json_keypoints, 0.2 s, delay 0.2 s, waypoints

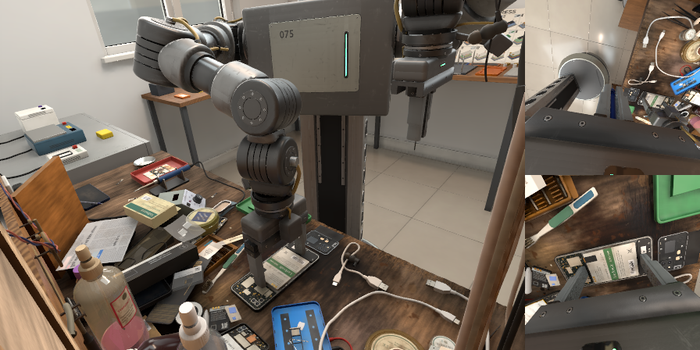R 526 27 19, -1 0 -100, -91 42 1, 94. L 370 230 217, 0 0 -100, 91 -41 0, 8. Base. Camera 915 199 425, -80 -38 -47, -37 92 -11
{"right": {"points": [526.5, 26.7, 138.9, 577.5, 3.5, 18.4, 473.9, 51.2, 19.3]}, "left": {"points": [370.2, 230.4, 337.5, 383.3, 224.4, 217.5, 357.5, 236.1, 217.5]}, "base": [0.0, 0.0, 0.000]}

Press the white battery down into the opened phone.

{"right": {"points": [525.5, 27.2, 142.9, 575.6, 3.8, 22.9, 475.8, 50.8, 22.8]}, "left": {"points": [370.7, 231.6, 336.9, 379.7, 226.8, 216.9, 361.4, 235.3, 216.9]}, "base": [0.1, 0.0, 0.001]}
